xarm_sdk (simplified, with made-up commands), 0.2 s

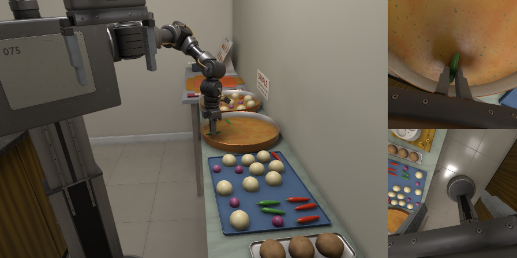R 480 64 488, 0 0 -100, 0 -100 0, 110. L 63 598 42, 0 0 -100, 94 -33 0, 13. Base. Camera 909 -89 578, -74 51 -43, 59 81 -6
right.set_servo_cartesian([479.5, 63.7, 487.7, 179.9, -0.1, 0.0])
right.set_gripper_position(850)
left.set_servo_cartesian([63.3, 598.2, 42.1, -180.0, -0.1, 70.8])
left.set_gripper_position(103)
base.move(0.0, 0.0, 0.0)

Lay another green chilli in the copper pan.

right.set_servo_cartesian([480.5, 63.9, 487.0, 179.9, 0.0, 0.0])
left.set_servo_cartesian([60.5, 598.9, 25.7, -179.8, -0.2, 70.7])
left.set_gripper_position(96)
base.move(-0.2, 0.0, 0.0)
